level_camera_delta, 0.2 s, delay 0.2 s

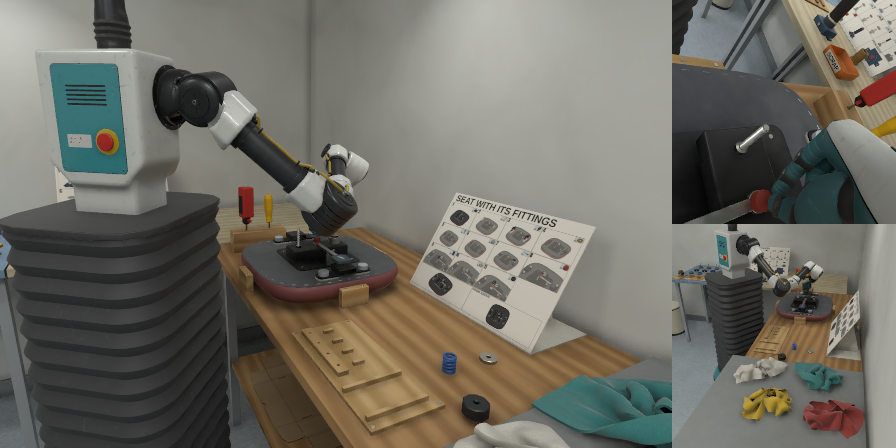R -50 353 1233, 1 100 3, -95 0 32, 0, tips 15 43 124, 16 55 125, 6 44 68, -10 42 60, -21 41 55. Base. Camera 473, 0 26 97, 100 -2 0

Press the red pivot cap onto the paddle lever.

R498515499496500501500t501503500i501497499m500500499r500500499l500500500 B500500500
